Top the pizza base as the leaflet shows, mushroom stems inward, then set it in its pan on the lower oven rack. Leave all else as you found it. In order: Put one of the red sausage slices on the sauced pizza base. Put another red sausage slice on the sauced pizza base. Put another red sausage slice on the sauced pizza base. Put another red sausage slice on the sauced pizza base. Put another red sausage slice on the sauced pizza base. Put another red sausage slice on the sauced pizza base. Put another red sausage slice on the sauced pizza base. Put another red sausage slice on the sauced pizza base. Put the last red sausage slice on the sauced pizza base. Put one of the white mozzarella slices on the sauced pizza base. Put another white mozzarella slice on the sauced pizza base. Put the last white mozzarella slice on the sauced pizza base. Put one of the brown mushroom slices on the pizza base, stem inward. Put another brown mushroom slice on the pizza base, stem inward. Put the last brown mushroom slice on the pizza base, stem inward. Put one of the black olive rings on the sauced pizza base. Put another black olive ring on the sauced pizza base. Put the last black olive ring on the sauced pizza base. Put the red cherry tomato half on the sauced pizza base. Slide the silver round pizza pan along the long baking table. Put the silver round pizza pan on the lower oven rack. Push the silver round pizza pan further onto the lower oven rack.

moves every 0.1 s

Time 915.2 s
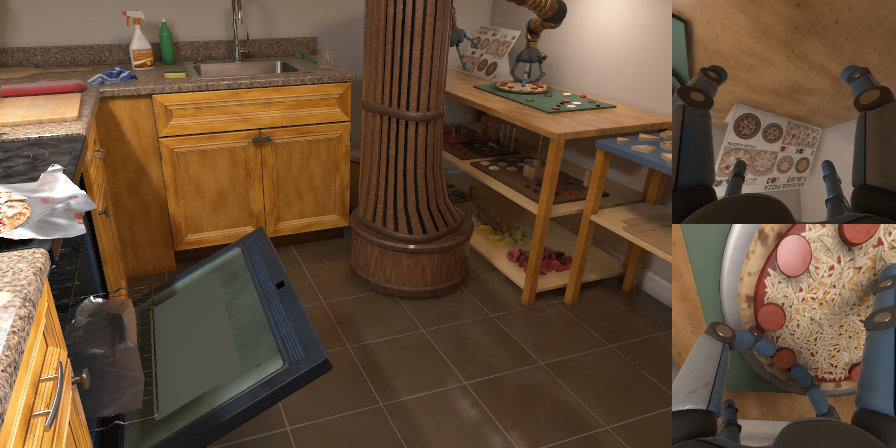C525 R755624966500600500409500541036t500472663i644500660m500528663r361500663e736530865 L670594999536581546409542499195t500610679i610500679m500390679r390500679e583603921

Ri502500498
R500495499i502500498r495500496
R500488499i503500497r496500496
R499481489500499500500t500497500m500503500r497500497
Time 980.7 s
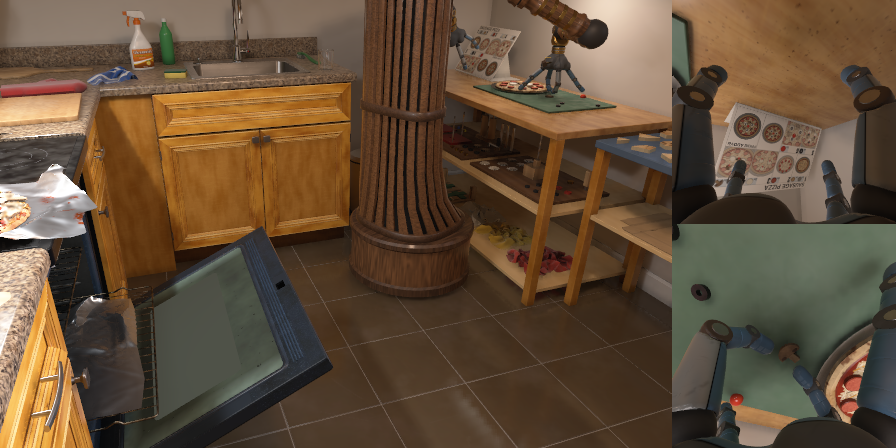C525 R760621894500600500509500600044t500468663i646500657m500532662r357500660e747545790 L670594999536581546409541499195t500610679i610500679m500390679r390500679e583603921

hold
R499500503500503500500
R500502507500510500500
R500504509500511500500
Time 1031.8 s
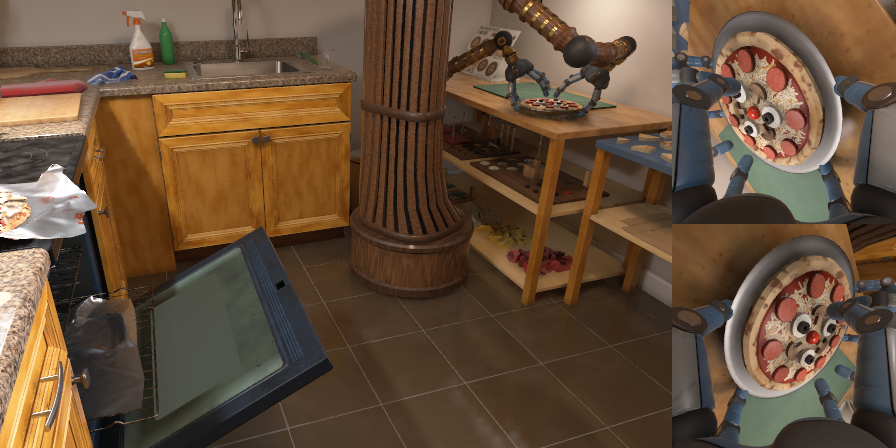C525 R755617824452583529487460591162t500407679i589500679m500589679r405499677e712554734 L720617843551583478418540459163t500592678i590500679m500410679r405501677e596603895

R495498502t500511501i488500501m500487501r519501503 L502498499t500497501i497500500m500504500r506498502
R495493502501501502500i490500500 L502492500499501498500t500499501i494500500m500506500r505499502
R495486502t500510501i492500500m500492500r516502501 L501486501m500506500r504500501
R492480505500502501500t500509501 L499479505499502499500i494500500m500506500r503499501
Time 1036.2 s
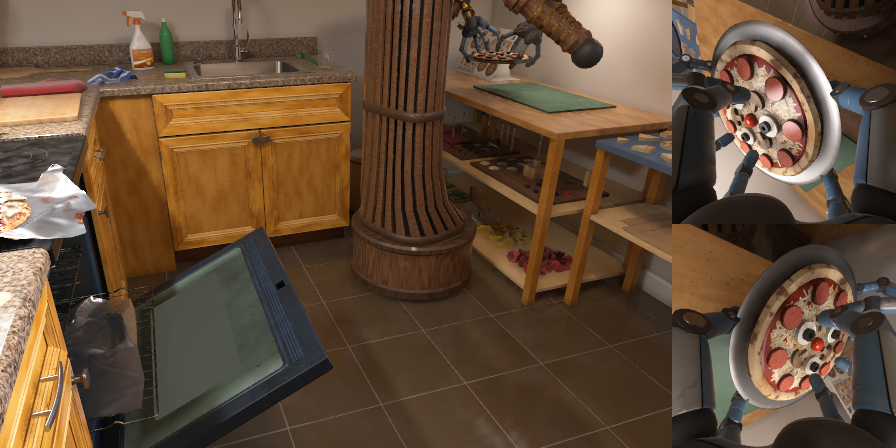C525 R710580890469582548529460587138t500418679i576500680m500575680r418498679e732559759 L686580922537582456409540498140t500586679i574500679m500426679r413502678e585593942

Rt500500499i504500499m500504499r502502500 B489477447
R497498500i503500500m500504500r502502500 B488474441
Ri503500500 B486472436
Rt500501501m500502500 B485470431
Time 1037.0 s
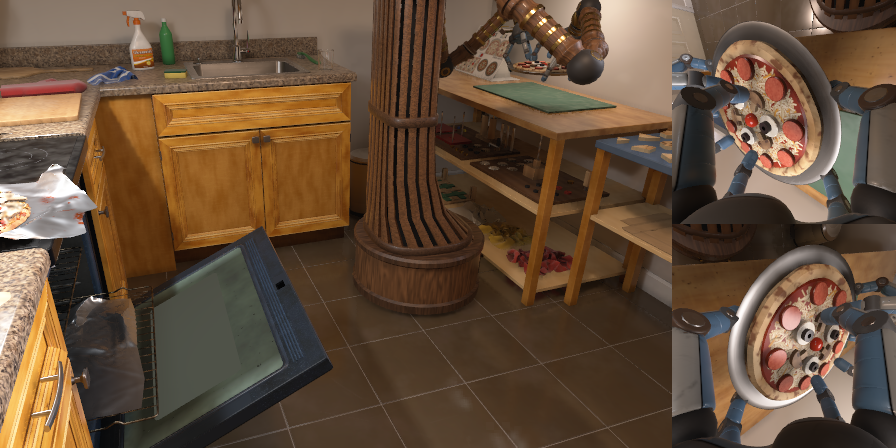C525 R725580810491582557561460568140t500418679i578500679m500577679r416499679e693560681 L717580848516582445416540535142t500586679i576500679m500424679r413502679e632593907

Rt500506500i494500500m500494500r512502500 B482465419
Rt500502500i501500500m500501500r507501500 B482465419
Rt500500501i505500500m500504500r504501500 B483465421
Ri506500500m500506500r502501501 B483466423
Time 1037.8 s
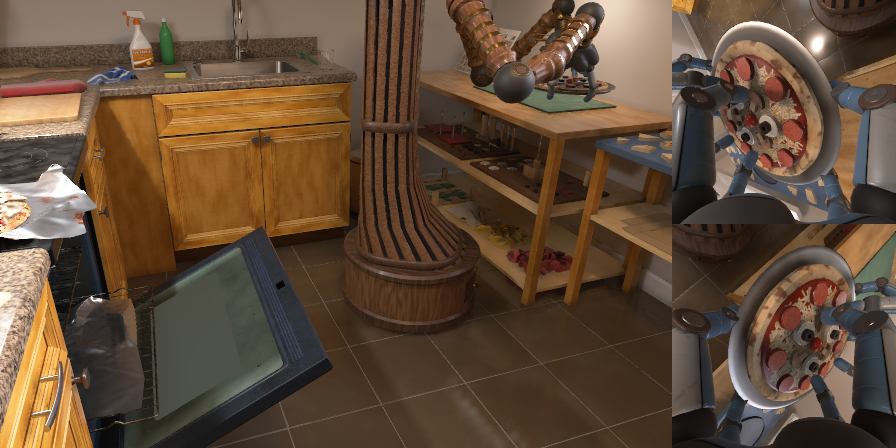C525 R702580719518582555585460533143t500416679i580500679m500579679r416498679e615560620 L712579758490582444441540570142t500586679i576500679m500424679r413502679e664593849

B488476445
Rt500503500i498500500m500499500r506503500 B490479452
Rt500505500i495500500m500495500r509503501 B492482459
Rt500506500i494500500m500494500r510503501 B493485466
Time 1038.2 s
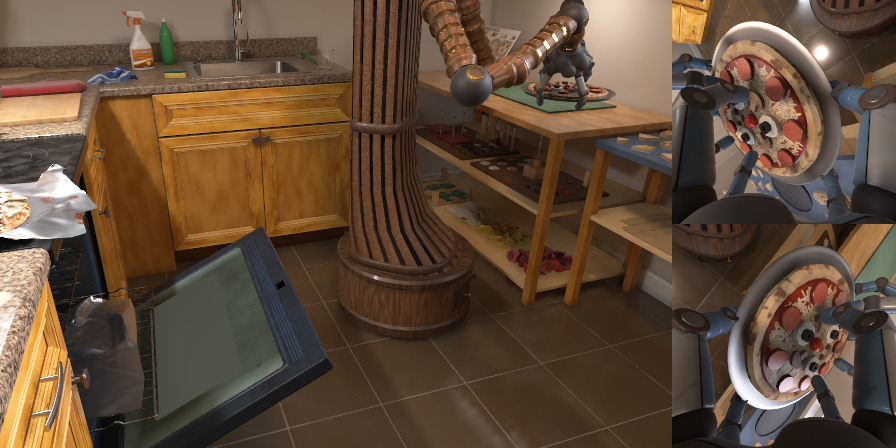C525 R686580694526582552589459519141t500417679i578500679m500578679r416498678e585560608 L702579730481582446452540578142t500586679i576500679m500424679r413502679e668593828

Ri496500500m500496500r509503501 B495488474
Rt500502500i501500500m500501500r506502500 B497492482
Rt500501500i503500500m500503500r504502500 B498496491
Rt500500501i504500500m500504500r503502500 B500498496
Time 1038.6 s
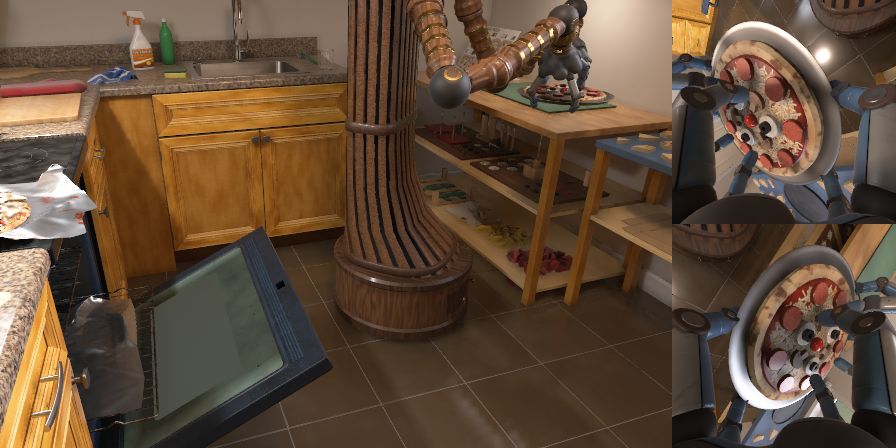C525 R679580684529582550590459514139t500418679i577500679m500576679r417499678e573560605 L697580720478582447457540581142t500586679i576500679m500424679r413502679e668593819

Ri504500500m500504500r502502501 B503497493
Rt500501500 B506495484
Rt500501500m500502500r502501501 B508491476
B511488468
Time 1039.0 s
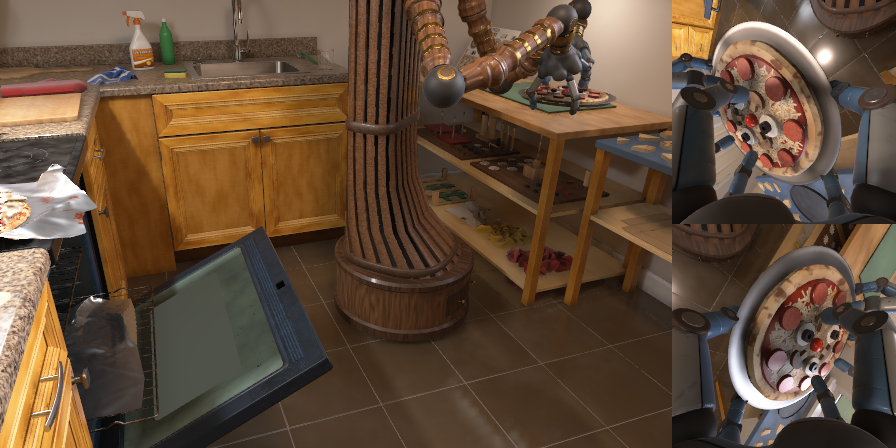C525 R677580678531582548591460510144t500416679i580500679m500579679r415498679e567560602 L696580712476582448460541582142t500586679i576500679m500424679r413502679e672593812

Rt500503500i498500500m500498500r507502500 B514485460
Rt500506500i495500500m500495500r511503500 B517483453
Rt500507500i493500500m500492500r512503500 B518480446
Rm500495500r510503501 B520478440
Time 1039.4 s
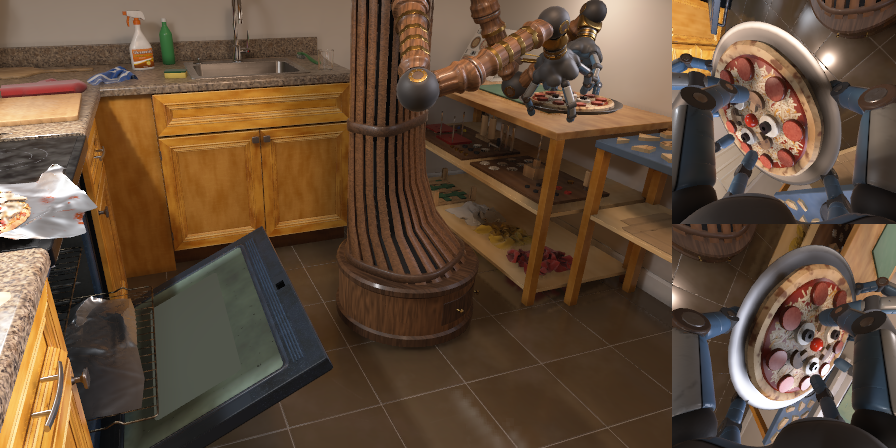C525 R667580653538582543592460497137t500419679i576500679m500575679r418499678e547560595 L691580685468582452472540587142t500586679i576500679m500424679r413502679e681593787

Rt500502500i499500500m500499500r506502501 B522475435
Ri503500500m500503500r504501501 B523473430
Rt500500501i505500500m500505500r503501501 B524472425
Rt500500501i505500500m500505500r503501501 B525471422
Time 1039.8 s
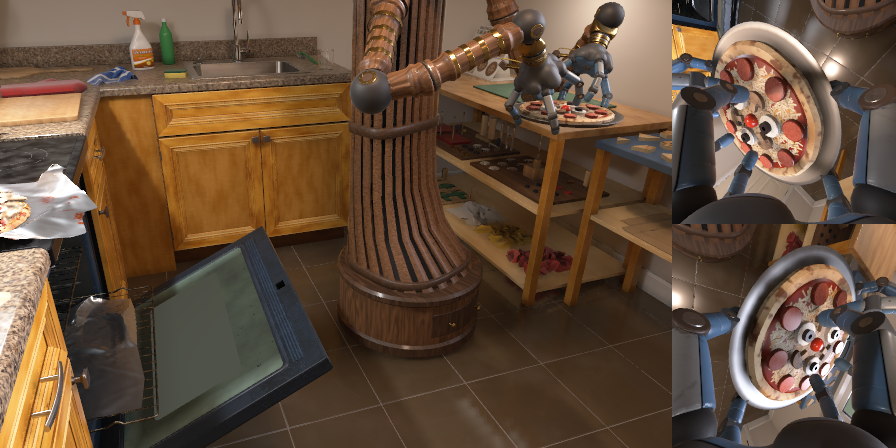C525 R645580620546582534589460477138t500418679i576500679m500576679r417499679e516560589 L675580646459582460492540591142t500586679i576500679m500424679r413502679e688593748

Ri504500500m500504500r503501501 B526470421
Rt500501500m500503500r503502500 B526470420
Ri502500500r503502500 B526470419
Rt500502500i500500499m501500500r504502500 B526470420
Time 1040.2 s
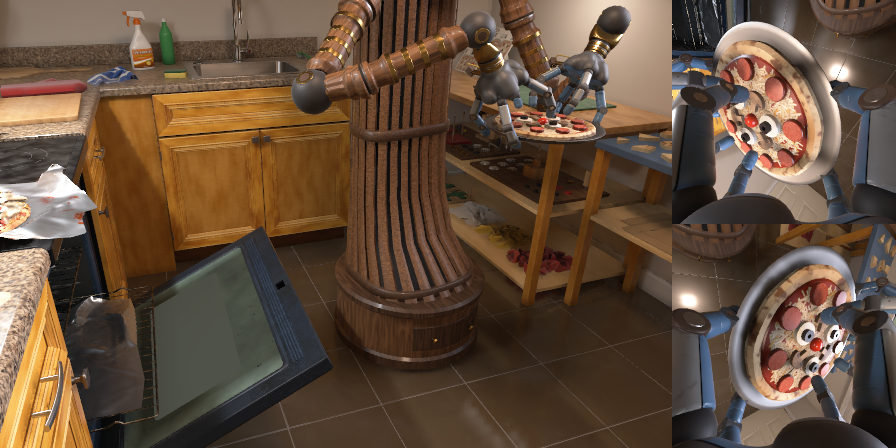C525 R612580590553582522580460456144t500416679i580500679m500580679r415498679e479560591 L648580607450582472515540590142t500586679i576500679m500424679r413502679e685593703

Rt500504500i497500500m500497500r507502501 B526470421
Rt500506500i494500500m500494500r511502501 B526471423
Rm500494500 B524472427
Rt500504500i497500500m500497500r509503500 B523474431
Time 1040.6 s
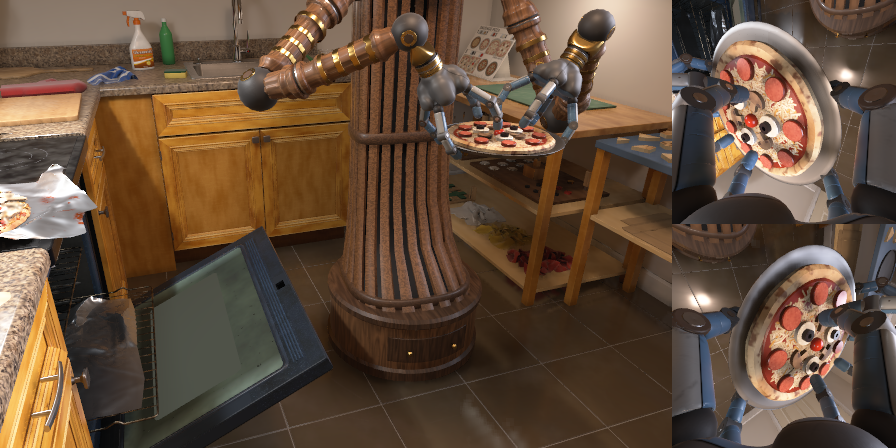C525 R574580568557582509568460438137t500419679i576500679m500575679r418498679e446560601 L613580577445582484535540584142t500586679i576500679m500424679r413502679e672593661

Rt500502500i501500500m500501500r506502500 B521476436
Rt500501500i503500500m500503500r504502500 B520478441
Rt500500501i504500500m500504500r502501501 B518481447
Ri504500500m500504500 B515484454
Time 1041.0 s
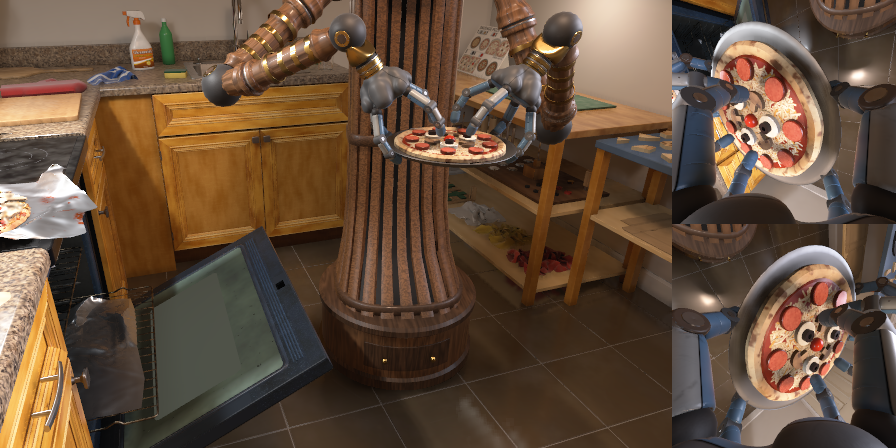C525 R542580558558582498555460427140t500417679i577500679m500577679r417499678e422560615 L582580560443582494550540576142t500586679i576500679m500424679r413502679e656593631

Rt500500501i503500500r502501501 B513486462
Rt500501500i503500500m500503500 B511489469
B508492477
Rt500504500i498500500m500498500r506503500 B505495486
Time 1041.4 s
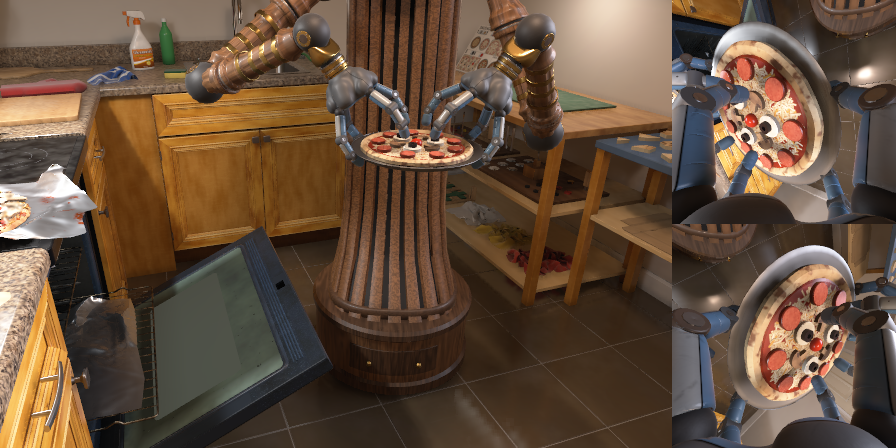C525 R524580555557582493548460422145t500416679i581500679m500580679r415498679e410560623 L564580553443582500558540571142t500586679i576500679m500424679r413502679e644593617

Rt500507500i493500500m500493500r511503500 B502498494
Rt500509500i490500500m500490500r514503500 B502500495
Rt500507500i494500500m500493500r512503501 B505502489
Rt500503500i500501500m500499500r507502501 B509504481
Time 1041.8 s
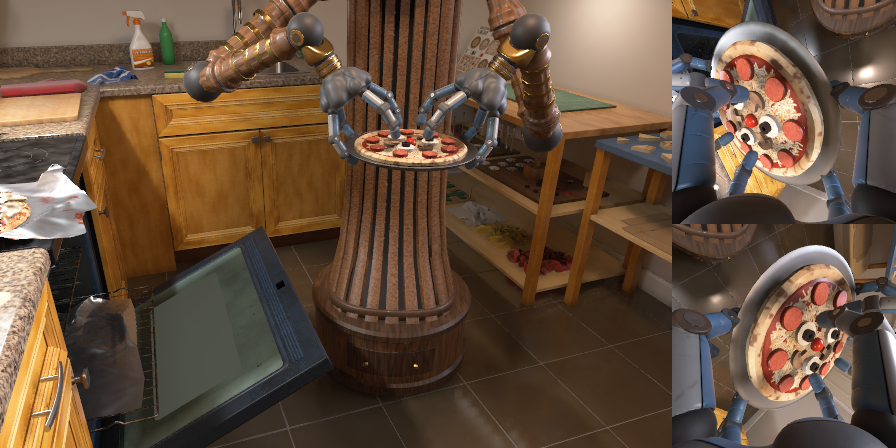C525 R521579555557582491546459421132t500421679i573500679m500572679r419499678e408560626 L561579552443582501559540569142t500586679i576500679m500424679r413502679e642593613

Rt500500501i504500500m500504500r504501501 B513505472
Rt500499500i506500500m500506500r502501500 B517507464
Ri505500500m500506500r502501500 B521508457
Rt500501500i504500500m500505500r502501500 B524509450
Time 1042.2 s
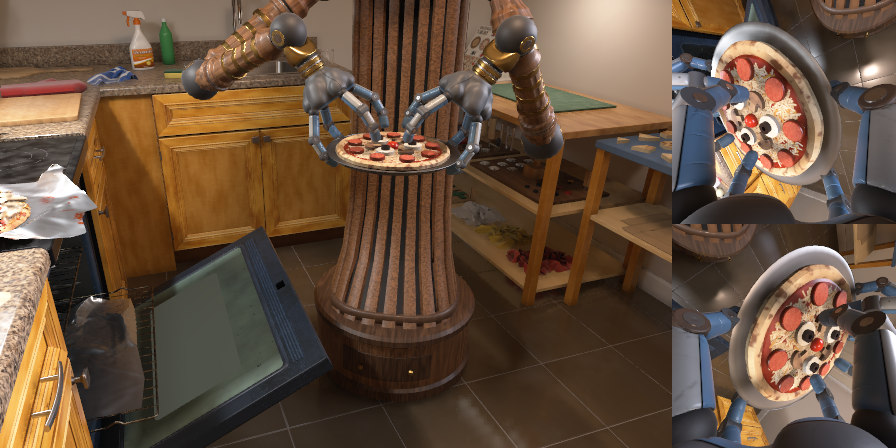C525 R510580551555582485537460416140t500418679i578500679m500577679r417499678e405560634 L549580543443582508567540563142t500586679i576500679m500424679r413502679e637593596

Rt500500501i503500500r502502501 B526510443
Rm500502500 B529511437
Rt500501500i502500500m500502500r502502501 B532511433
Rt500503500i500500499m500499500r505502501 B534512428
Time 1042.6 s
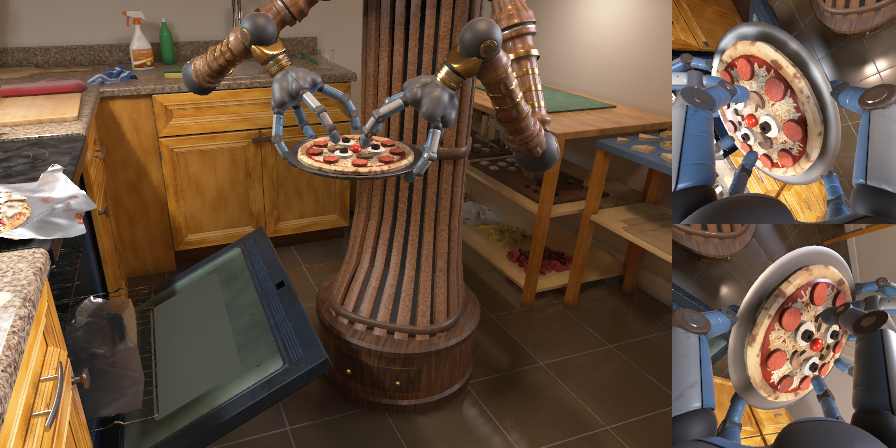C525 R489580549552582475520460411144t500416679i580500679m500580679r415498679e402560649 L526579533446582518577540549142t500586679i576500679m500424679r413502679e622593569

Rt500506500i495500500m500495500r509502501 B536513424
Rt500508500i491500500m500490500r514503500 B537513422
Ri492500500 B538513420
Rt500504500i497500500m500497500r509502500 B538513419
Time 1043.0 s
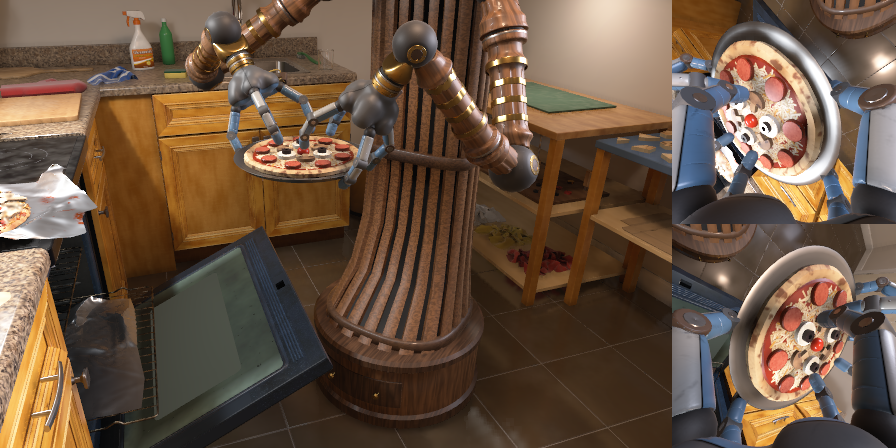C525 R463580550544582463498460408132t500420679i573500679m500572679r419499678e402560669 L495580527452582531587540529142t500586679i576500679m500424679r413502678e597593538

Rt500501500i503500500m500503500r505501501 B538513419
Rt500499500i505500500m500506500r503501501 B537513421
Ri506500500m500506500r502501501 B536513423
Rt500500501m500505500r502501500 B535512425
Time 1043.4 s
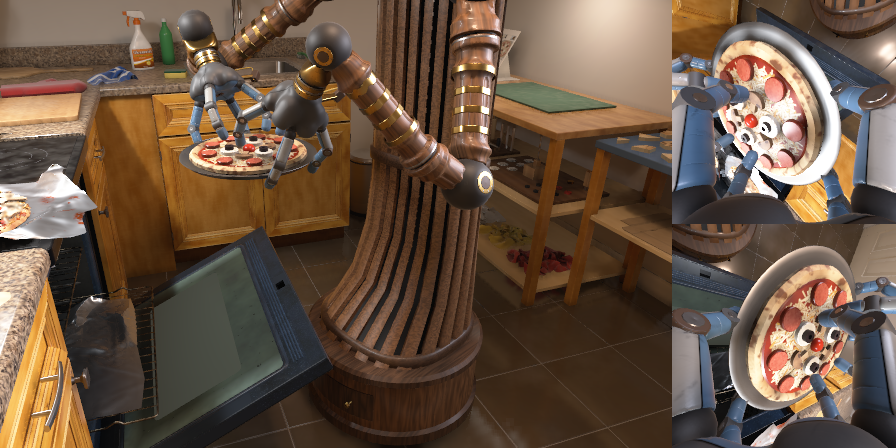C525 R437580559534582453476460412139t500418679i577500679m500576679r418499679e407560689 L462580528461582542591540507142t500586679i576500679m500424679r412502678e564593514

Ri504500500r502501500 B534512428
Rt500501500m500503500r502502500 B532511433
Rt500501500 B529510439
B526510445
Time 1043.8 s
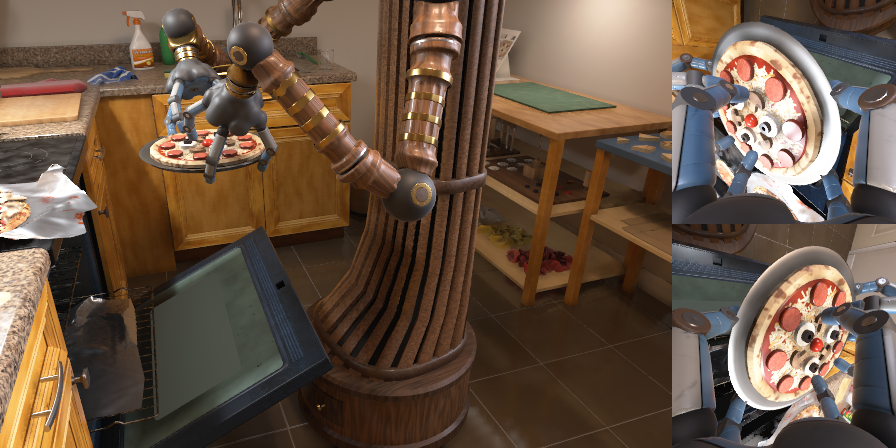C525 R417580571523582447458460419144t500417679i580500679m500580679r416498678e415560704 L435580536470582549591540488142t500585679i576500679m500424679r413502679e532593501

Rt500503500i499500500m500498500r505502501 B522509451
Rt500505500i496500500m500495500r508502501 B519507458
Rt500506500i494500500m500494500r510503501 B516506466
Rm500495500 B512505474
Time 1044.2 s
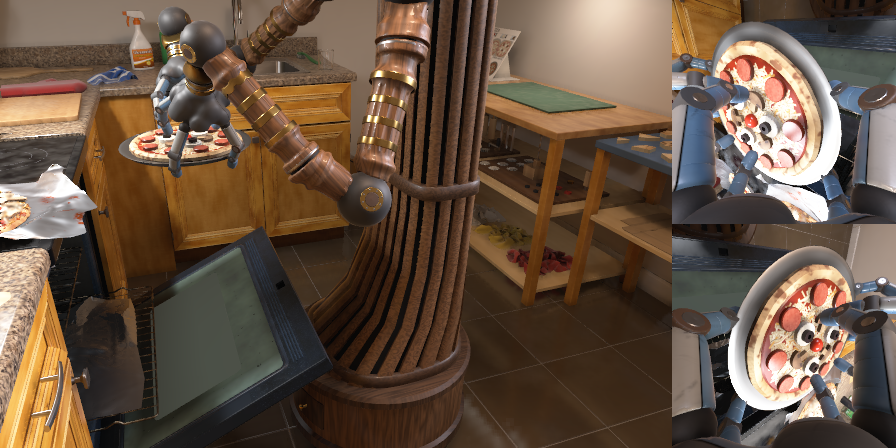C525 R406580581516582445448460425138t500419679i577500679m500576679r417498679e422560713 L420580543477582552588540476142t500585679i576500679m500424679r412502678e511593496

Rt500502500i499500500m500499500r507502500 B508504482
Rt500501500i502500500m500502500r504502500 B504502490
Rt500500501i504500500m500504500r503501500
Ri504500500m500504500r502501501
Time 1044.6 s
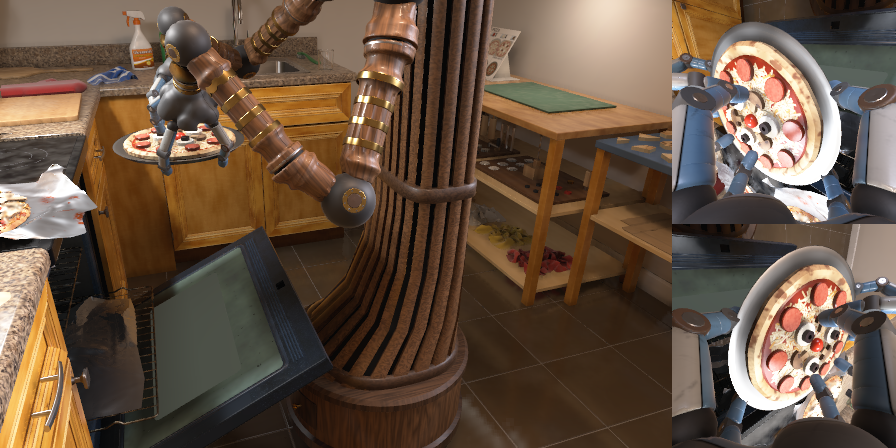C525 R403580583514582444445460427139t500418679i577500679m500576679r417499678e424560715 L416580546479582553587540473142t500585679i576500679m500424679r412502678e505593495

Rt500500501i503500500m500504500r502501501
Rt500501500i503500500
hold
Ri500500499m500500499
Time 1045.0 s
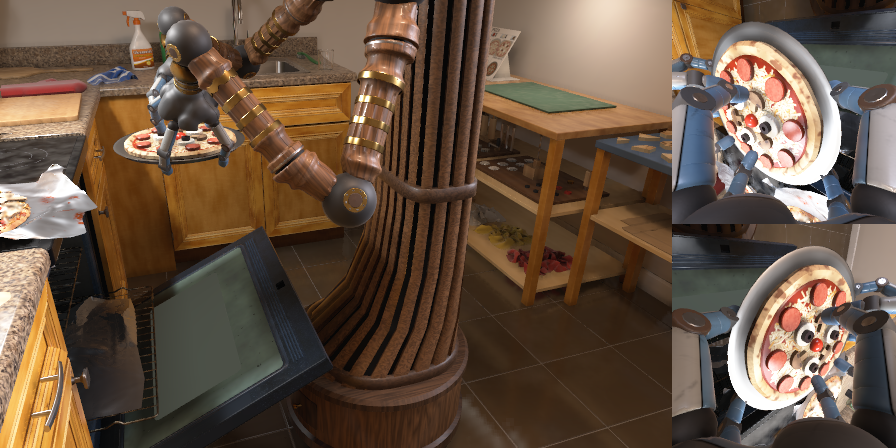C525 R404580583514582444445460427144t500416679i581500679m500579679r415498679e424560715 L416580546479582553587540473142t500585679i576500679m500424679r413502679e505593495

Rt500505500i496500500m500496500r508503501
Rt500506500i494500500m500494500r510503500
hold
Rt500503500i498500500m500498500r507502500
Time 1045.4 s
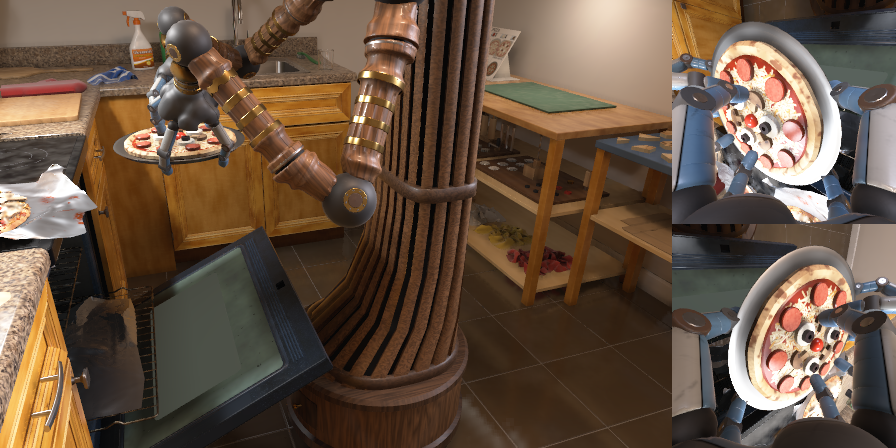C525 R404580583514582444445460427136t500419679i576500679m500575679r418499678e424560715 L416580546479582553587540473142t500585679i576500679m500424679r412502678e505593495

R501501500500500500500t500501500i502500500m500502500r504502501 L501501500
R501505500t500500501i503500500m500504500r503502501e499506499 L501506500e499505499
R502511499t500499500i504500500m500504500r502501501e498513498 L501511501e498512498
R502517499i504500500m500504500r501501500e497518498 L501517501e498517498
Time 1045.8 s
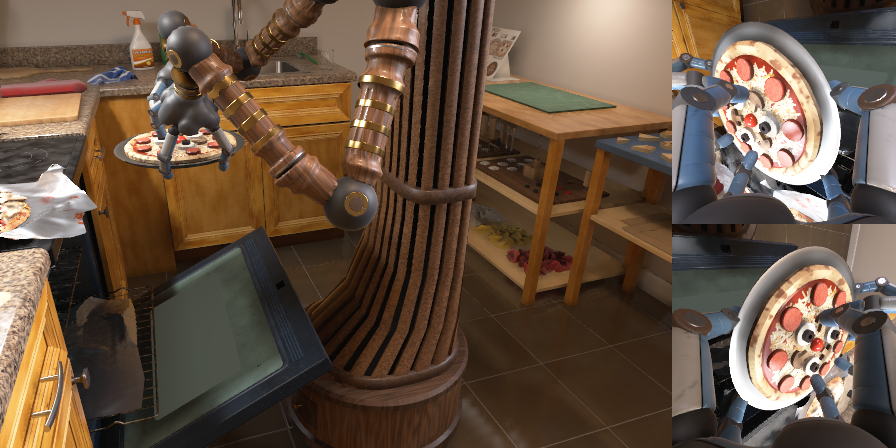C525 R404583584514582444445460427140t500418679i578500679m500577679r417499679e424563715 L416583546479582553587540473141t500585679i576500679m500424679r413502679e506596496

R501522499e499521498 L501522501e500521501
R501523499e500522498 L502523501e501522502
R502521499r502501500e499520498 L502522501e500520501
R502518499i501500500m500501500e497518498 L502518501e498518498
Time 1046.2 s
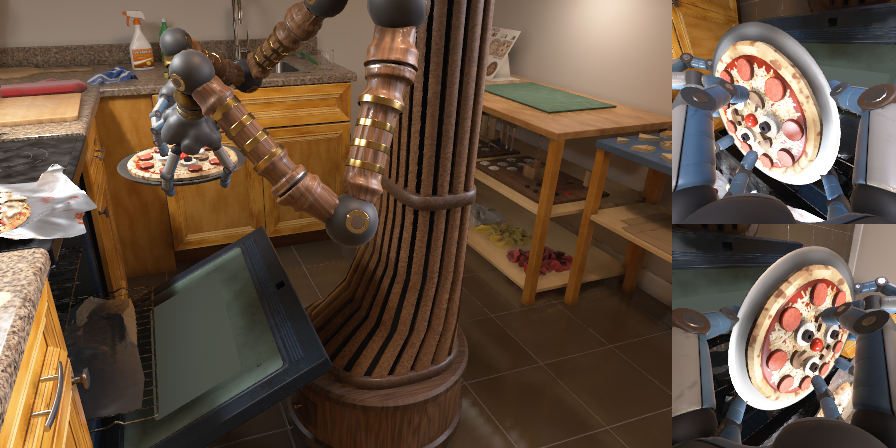C525 R404593584515582444445460427143t500417679i580500679m500580679r416499678e425573715 L416593546479582553587540473141t500585679i576500679m500424679r413502679e507606497

R501517499e497518498 L501517501e497518497
R501517499t500502500i498500500m500498500r505502501e497518498 L501518500e497518497
R501518499t500504500i495500500m500495500r508502501e497518499 L501518500e498519498
R502519499t500505500i494500500m500494500r510502501e498519499 L502519501e498519499
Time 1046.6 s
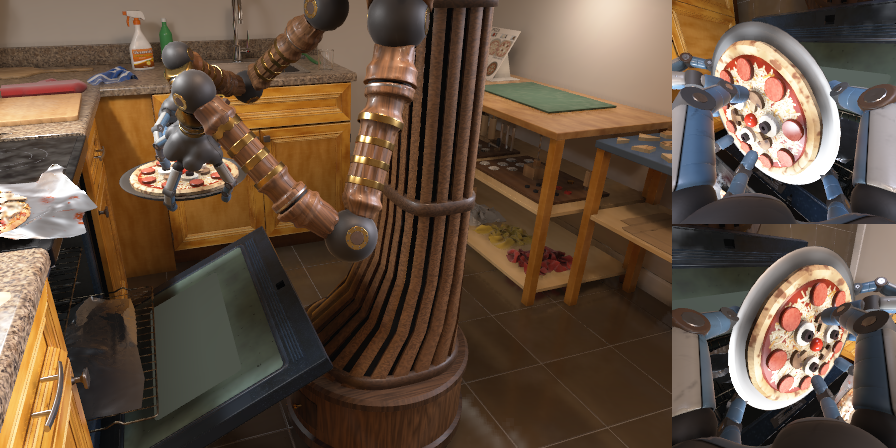C525 R403602583514582444445460427141t500418679i579500679m500578679r417499679e425581715 L416602545479582553587540473141t500585679i576500679m500424679r413502679e506615497

R502518499e497519498 L502518501e498519498
R502518499t500502500i499500500m500499500r506502500e497519498 L501518501e498519498
R501518499t500501500i502500500m500502500r504501500e497518498 L501517501e497518497
R501518499t500500501r503501500e497518498 L501518502e498518497
